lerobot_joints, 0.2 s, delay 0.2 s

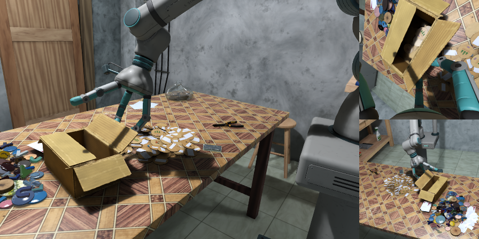R joints -17 28 19 77 31 45 103, 641 235 134, 13 42 -90, -25 -86 -44, 134, tips 0 -149 149, 36 21 179, -35 21 178. Camera 136 779 412, 46 -83 -33, -86 -50 7
{"j1.pos": -16.7, "j2.pos": 27.7, "j3.pos": 18.9, "j4.pos": 77.4, "j5.pos": 31.3, "j6.pos": 45.3, "j7.pos": 102.5, "grip.pos": 73, "thumb_x.pos": 0.0, "thumb_y.pos": -149.0, "thumb_z.pos": 148.8, "index_x.pos": 35.6, "index_y.pos": 20.5, "index_z.pos": 179.0, "middle_x.pos": -35.2, "middle_y.pos": 20.5, "middle_z.pos": 178.4}

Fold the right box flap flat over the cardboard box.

{"j1.pos": -21.8, "j2.pos": 30.7, "j3.pos": 15.8, "j4.pos": 72.7, "j5.pos": 23.4, "j6.pos": 48.9, "j7.pos": 114.2, "grip.pos": 73, "thumb_x.pos": 0.0, "thumb_y.pos": -148.6, "thumb_z.pos": 149.1, "index_x.pos": 35.9, "index_y.pos": 19.4, "index_z.pos": 178.5, "middle_x.pos": -35.1, "middle_y.pos": 20.3, "middle_z.pos": 178.5}
